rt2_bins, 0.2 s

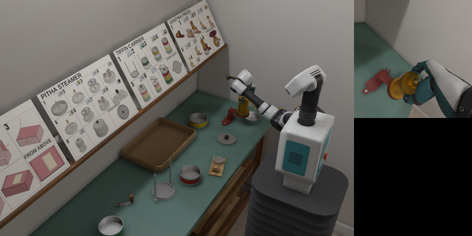R 475 -581 193, -1 0 -100, 13 -99 0, 62, tips 17 8 124, 25 85 125, 7 85 125, -10 42 56, -22 41 51. Base. Camera -232 1376 1457, 42 -71 -57, -86 -51 0

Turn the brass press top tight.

0 128 128 128 127 125 48 130 127 128 128 128 128 128 128 128 128 128 128 128 128 128 128 128 128 128
